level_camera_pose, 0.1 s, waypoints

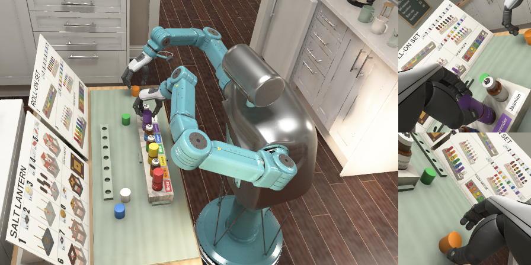R -146 924 1250, -5 100 -4, -84 -6 -54, 49, tips 15 15 124, 22 79 125, 4 79 125. L -74 870 1008, -7 100 1, 99 7 -14, 24, tips 15 -26 124, 22 -64 126, 4 -66 125. Base. Camera 996, 9 68 73, 99 -13 0
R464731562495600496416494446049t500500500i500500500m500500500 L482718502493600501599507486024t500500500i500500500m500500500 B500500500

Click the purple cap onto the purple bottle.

R463735562494600497416493446041t500505500i500495500m500496500 L482719502493600501599507486009t501494499i499504499m500502499
